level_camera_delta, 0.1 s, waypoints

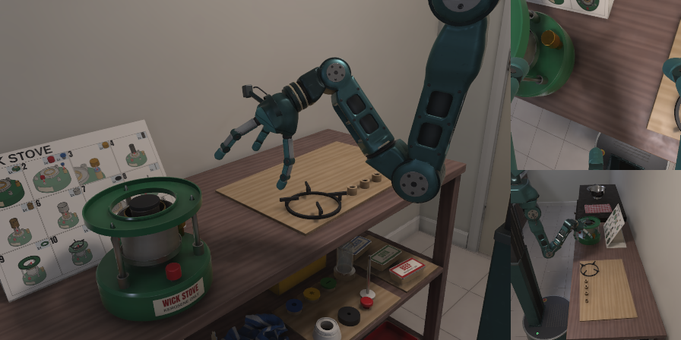R -25 339 864, -50 86 9, 79 41 45, 148, tips 0 -83 152, 71 41 152, -71 41 152. Base. Camera 557, -2 39 92, 100 6 0

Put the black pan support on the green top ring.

R552515555500517496500t500500500i500500500m500500500 B500500500
